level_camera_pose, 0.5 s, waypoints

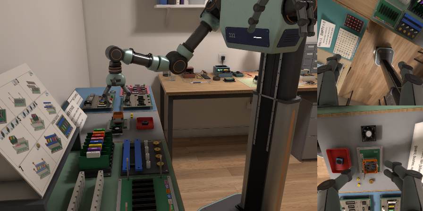R -200 399 1182, 0 100 0, -100 0 -10, 63, tips 0 -41 145, 12 40 147, -12 40 147. L 271 30 626, 0 100 0, -48 0 88, 126, tips 0 75 145, 12 -74 147, -12 -74 147. Base. Camera 526, 0 33 94, 100 0 0
R450600545500600500400500490063t500500500i500500500m500500500 L568508407500600500452500588126t500500500i500500500m500500500 B500500500

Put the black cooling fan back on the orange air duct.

R452611524500600500401500490064i500501500 L568508406500600500452500588126
